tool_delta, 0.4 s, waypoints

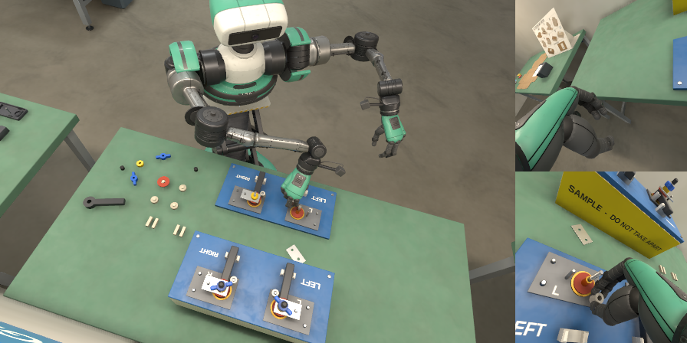R 207 937 462, 2 100 3, -51 4 -86, 9, tips 16 31 124, 24 54 126, 6 57 125, -10 43 56, -22 42 51. L 511 840 637, -1 100 -1, -41 1 91, 36, tips 15 -21 125, 24 -72 125, 6 -72 125, -10 -40 66, -21 -39 59. Base. Camera 990, 7 85 52, 100 -8 0

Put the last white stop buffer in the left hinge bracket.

R500500510499500500491t501510497i498495498m500496499r500500500l501500500 L500500500500500500499t500500500i501500500m500501500r500500499l500500500 B500500501
